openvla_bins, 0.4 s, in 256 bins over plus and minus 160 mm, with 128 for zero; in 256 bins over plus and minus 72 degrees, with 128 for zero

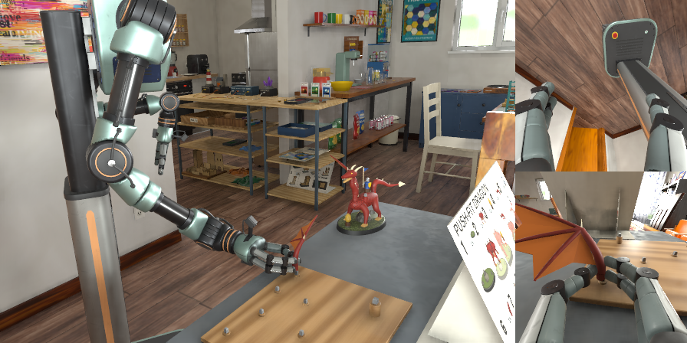R 81 213 976, 87 22 -44, -48 22 -85, 7, tips 0 -13 145, 12 11 147, -12 12 146. L -352 -19 1504, -18 97 19, 24 23 -94, 126, tips 0 75 145, 12 -74 147, -12 -74 147. Base. Camera 1323, -3 -96 -29

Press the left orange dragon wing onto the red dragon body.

128 122 126 128 128 128 0 128 128 128 128 128 128 128 128 128 128 128 128 128 128 128 255 128 128 128 128 128 128 128 128 128 128 128 128
